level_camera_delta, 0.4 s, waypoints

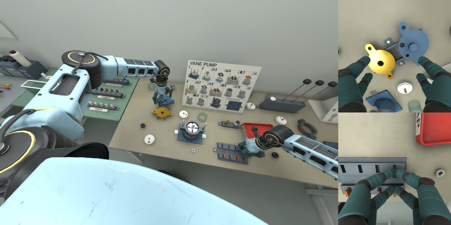R 408 625 156, 0 100 -1, 99 0 -16, 1, tips 19 -9 131, 19 9 131, -19 6 131, -19 -6 130. L -40 562 469, 0 100 0, 63 0 77, 88, tips 19 52 131, 19 -52 131, -19 -53 131, -19 53 131. Base. Head 21 57. Camera 1444, 0 84 55, 100 0 0

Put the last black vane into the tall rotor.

R500492500500500500499t500516492i500477487m500479488r500521488 L500500500500500500499t500500500i500501500m500500500r500500500 B500500500
